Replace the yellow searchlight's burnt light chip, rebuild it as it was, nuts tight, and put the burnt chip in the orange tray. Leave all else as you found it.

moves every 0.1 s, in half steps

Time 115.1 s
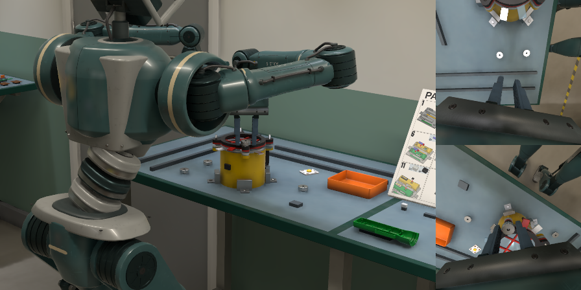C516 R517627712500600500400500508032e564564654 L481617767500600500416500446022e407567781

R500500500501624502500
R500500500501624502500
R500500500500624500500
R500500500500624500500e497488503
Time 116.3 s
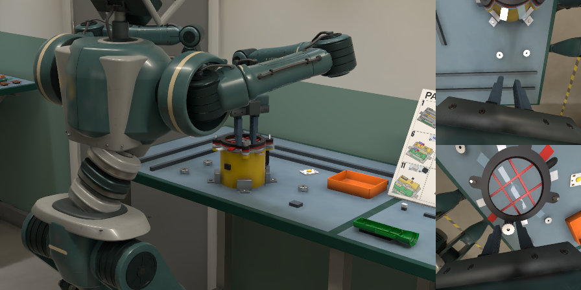C516 R517627712500600500593500536032e563558654 L481617767500600500416500446022e407567781

R500500500500624500500e497486500
R500500500498624501500
R498500501500626500500
R500502500500624500500e496482501
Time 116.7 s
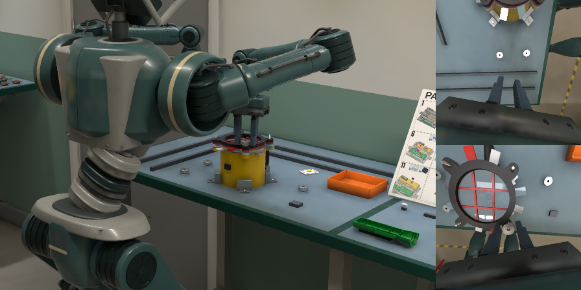C516 R517627712500600500586500449032e562556654 L481617767500600500416500446022e407567781

R500500500500624500500
R500500500500624500500
R500500500500622500500e494484500
R500500500501624502500
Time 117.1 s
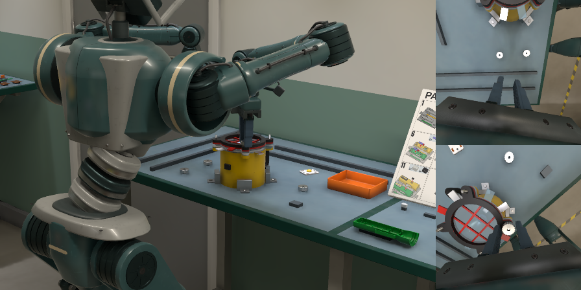C516 R517627712500600500525500403032e561552654 L481617767500600500416500446022e407567781

R500500500501608502490
R500500500498524501500
R500500500500434500500e501506502
R500500500500386500500
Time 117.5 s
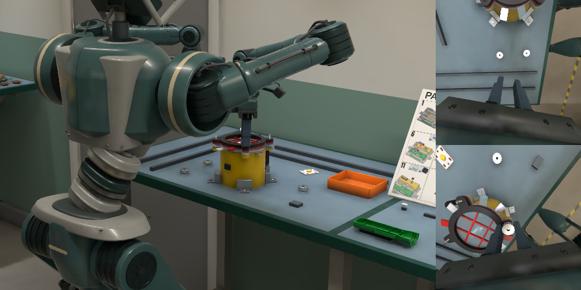C516 R517627712500600500504500400025e561551654 L481617767500600500416500446022e407567781

R500500500500376500500
R500500500500376500500
R500500500502376499500e503512500
R500500500502374499500
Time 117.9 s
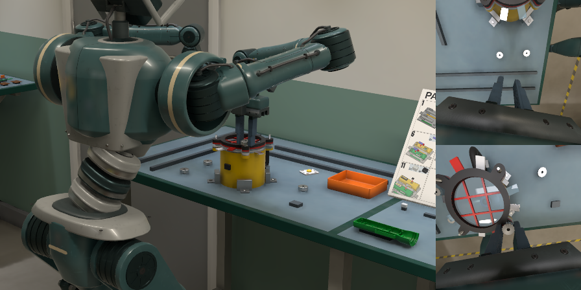C516 R517627712500600500586500450025e562555654 L481617767500600500416500446022e407567781

R500500500500376500500
R500500500499376498500
R500500500502378499500e501510502
R500500500502376499500
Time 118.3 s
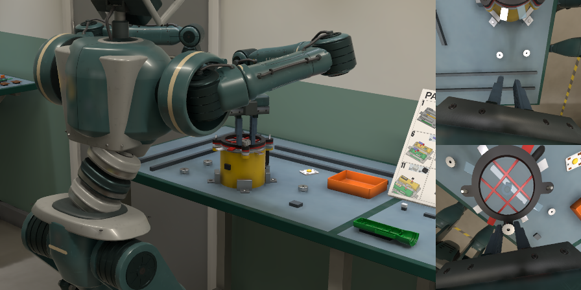C516 R517627712500600500593500536025e563557654 L481617767500600500416500446022e407567781

R500500500500374500500
R500500500499376498500
R500500500500376500500e502506499
R500500500500374500500
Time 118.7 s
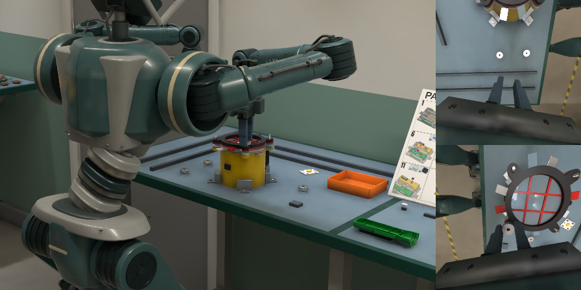C516 R517627712500600500529500596025e563560654 L481617767500600500416500446022e407567781

R500500500500376500500
R500500500502376499500
R500500500502374499500e502506499
R500500500500376500500
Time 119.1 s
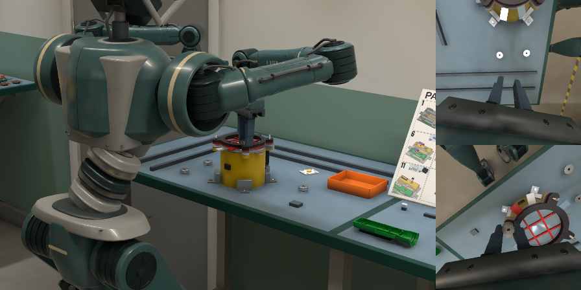C516 R517627712500600500444500583025e564562653 L481617767500600500416500446022e407567781

R500500500499376498500
R500500500500376500500
R500500500500376500500e502504499
R500500500500376500500
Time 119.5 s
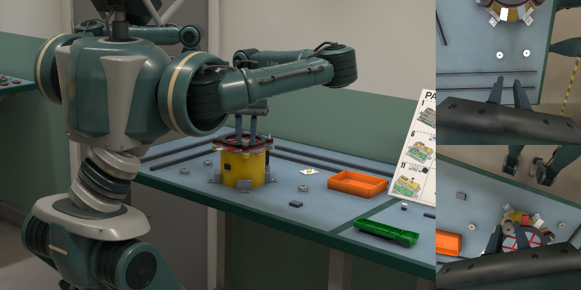C516 R517627712500600500400499508025e564564653 L481617767500600500416500446022e407567781

R500500500500384497500
R500500500502424499500
R500500500500470500500
hold
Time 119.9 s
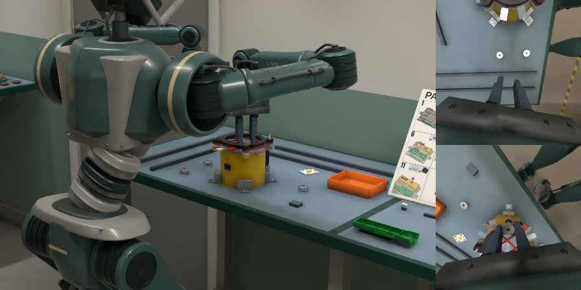C516 R517626712500600500407500464025e565565653 L481617767500600500416500446022e407567781

hold
R500500500500550500507
R500500500500600500500e497490503
R500500500500624500500
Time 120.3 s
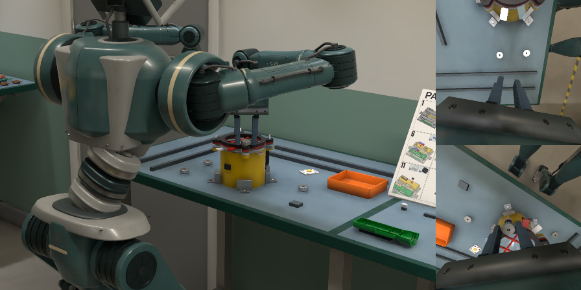C516 R517626712500600500400500509032e564564653 L481617767500600500416500446022e407567781

R500500500500624500500
R500500500501624502500e497490500
R500500500501624502500
R500500500500622500500
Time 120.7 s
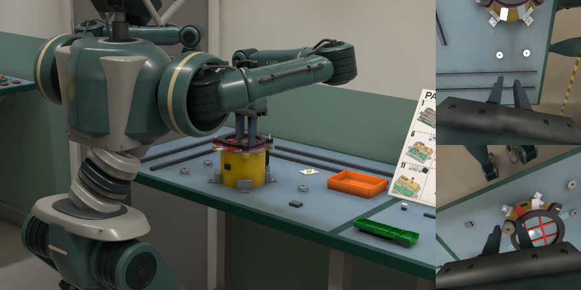C516 R517627712500600500444500583032e564562653 L481617767500600500416500446022e407567781

R500500500498624501500e498488501
R500500500500624503500
R500500500501626502500
R500500500500626500500e497488500
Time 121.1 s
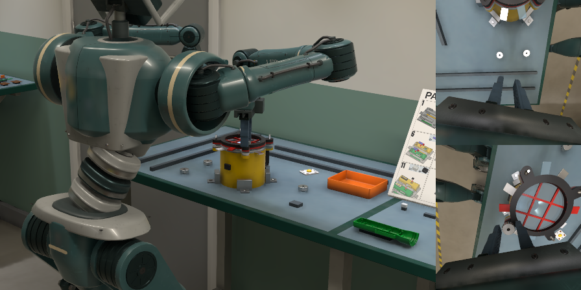C516 R517627712500600500530500595032e564561653 L481617767500600500416500446022e407567781

R500498500500624500500
R500500500500624500500
R500500500500626500500e497486500
R500500500500626500500
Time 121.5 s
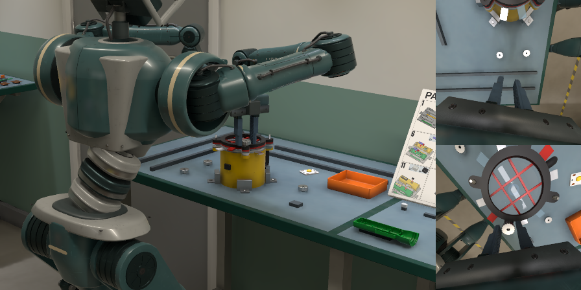C516 R517627712500600500593500536032e563558654 L481617767500600500416500446022e407567781

R500500500500624500500
R500500500501624502500e496488501
R500500500501624502500
R500500500500624500500
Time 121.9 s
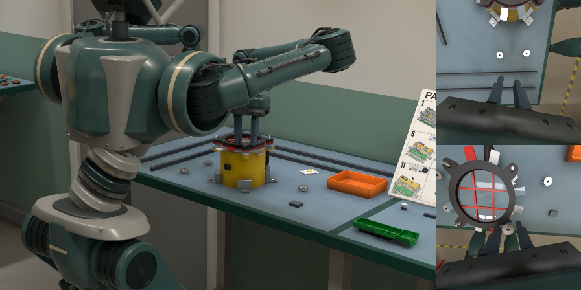C516 R517627712500600500586500449032e562555654 L481617767500600500416500446022e407567781

R498500501498624501500e494482502
R498500501498624501500
R500500500500622500500
R500500500500622500500
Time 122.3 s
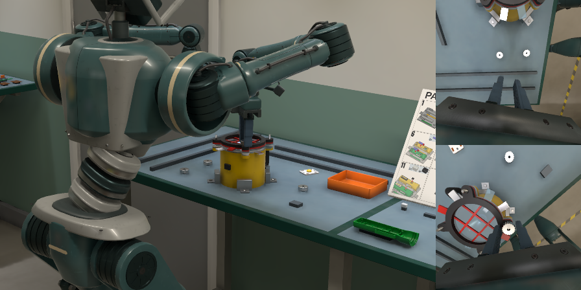C516 R517627712500600500514500401032e561552654 L481617767500600500416500446022e407567781

R500500500500608500490e494482500
R500498500500526500500
R500500500500434500500
R500500500500384500500
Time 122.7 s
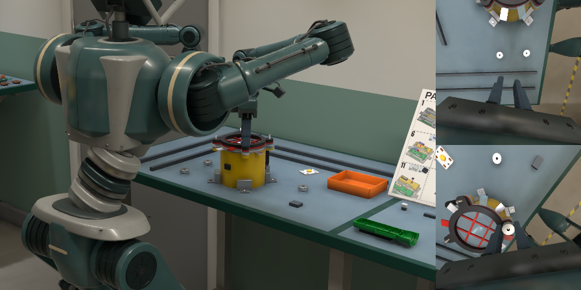C516 R517627712500600500503500400025e561551654 L481617767500600500416500446022e407567781

R500500500500376500500
R500500500500376500500e504512499
R500500500500376500500
R500500500502374499500
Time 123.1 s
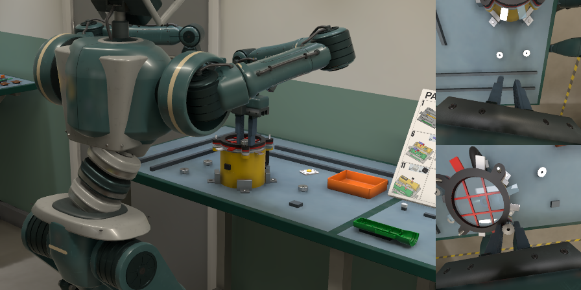C516 R517627712500600499587500450025e562554654 L481617767500600500416500446022e407567781

R500500500502376499500
R500500500500376500500e503510500
R500500500500376500500
R500500500500376500500
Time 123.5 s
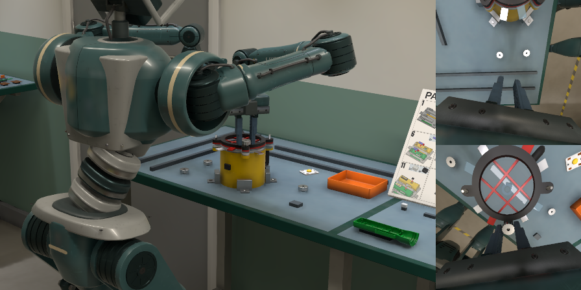C516 R517626712500600500593500537025e563557654 L481617767500600500416500446022e407567781

R500500500500374500500
R500500500502376499500e502506499
R500500500502376499500
R500500500500378497500
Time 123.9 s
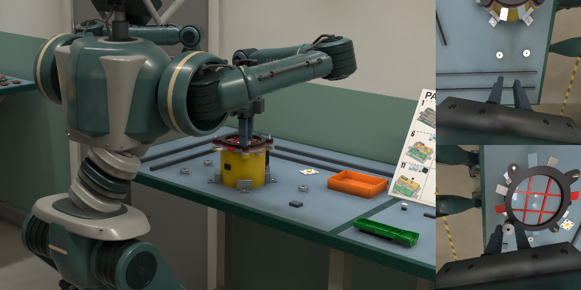C516 R517626712500600500529500596025e563560654 L481617767500600500416500446022e407567781

R500500500499376498500
R500500500500376500500e502508499
R500500500500376500500
R500500500500374500500
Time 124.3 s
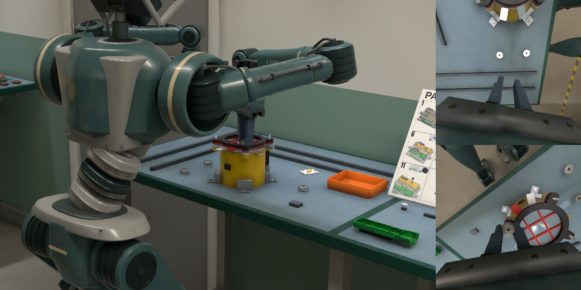C516 R517626712500600500444500583025e564562654 L481617767500600500416500446022e407567781

R500500500500376500500
R500498500500376500500e502504499
R500498500500376500500
R500498500502376499500
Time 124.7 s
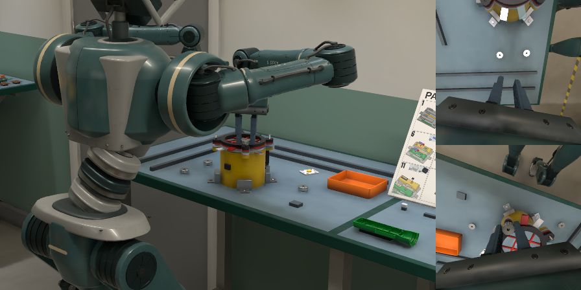C516 R517626712499600500400499507025e564564653 L481617767500600500416500446022e407567781

R500498500500384497500
R500498500499426498500
hold
hold
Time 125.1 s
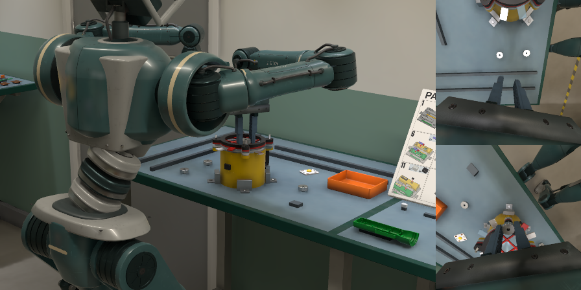C516 R517626712500600500407500464025e564565654 L481617767500600500416500446022e407567781

hold
R500496500500500500490
R500490500
R500484500
R502480499500504500500 L503500497
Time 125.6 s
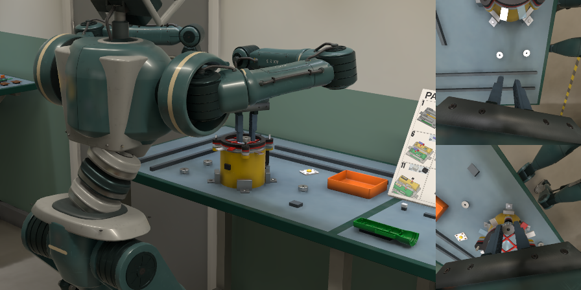C516 R517624712500600500407500464024e564564653 L481617767500600500416500446022e407567781

R506478498500520500500e499482493 L517502486
R509480495500540500500e499482490 L537506469
R512488495500564500500e503484485 L560510450
R513496494500582500500 L576512439
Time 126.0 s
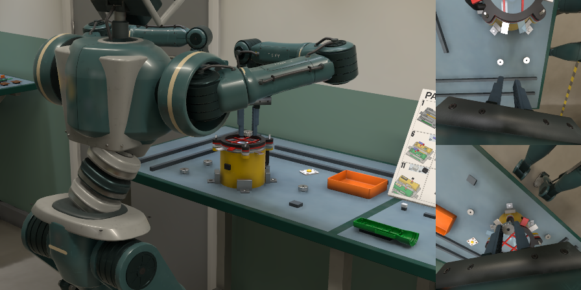C516 R518620712500600500400500491024e564561651 L489618761500600500416500446022e416567780

R515500493501590502500 L583512433e593496477
R515502493501592502500 L578512434
R515502493500594500500 L561510449
R515500493500594500500e501490486 L543508464
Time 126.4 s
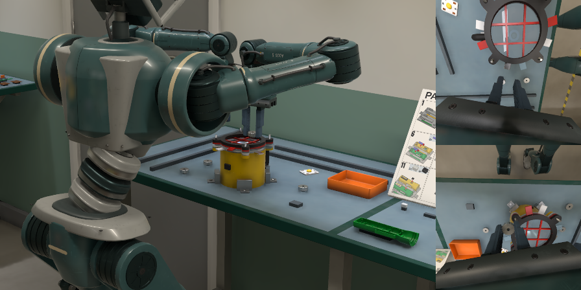C516 R521620710500600500416500554024e565560648 L504620748499600500416499446022e434567774

R515500493500592500500e501488483 L521504482
R515500493500592500500e503494485
R515502493498592501500e503496485
R516502492500594500500e501494486
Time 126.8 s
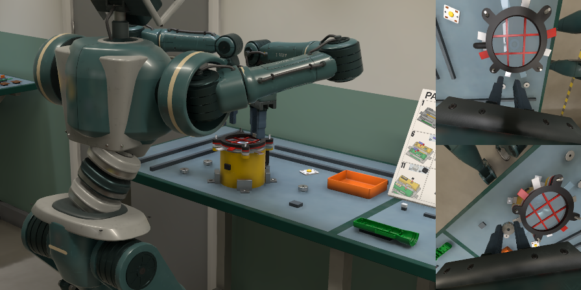C516 R525620709500600500468500595024e565559645 L507621745500600500416500446022e437567773

R516502492500592500500e501492483
R515500493501592502500e501494483
R516500494501594502500e501494483
R515502493500592500500
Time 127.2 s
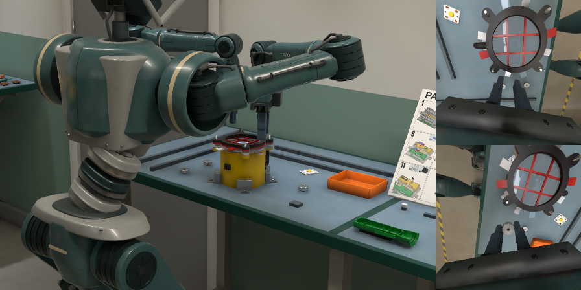C516 R528621707500600500526500597024e566557642 L507621746500600500416500446022e437567773

R515502493500592500500
R516502492500592500500
R516500492500592500500e498492488
R518502493498596501500e498490488
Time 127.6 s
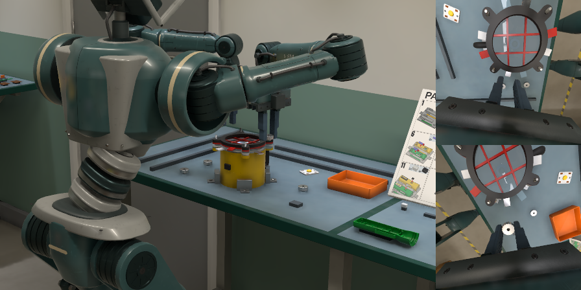C516 R531621705501600501584499554024e566557638 L507621746499600500416499445022e437567773

R516502494498596501500e499492490
R515502493498594501500e499496490
R515502493500592500500e500494487
R515502493500592500500e500496487
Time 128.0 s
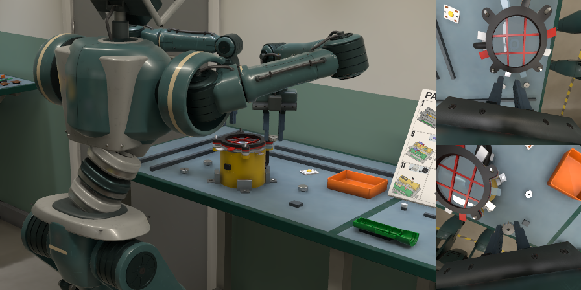C516 R534621704500600500600500496024e566555636 L507621745500600500416500446022e437567773

R513502494500592500500e499496490
R512504493498592501500e499496490
R512504495500592500500e501496489
R512504495500592500500e499494490
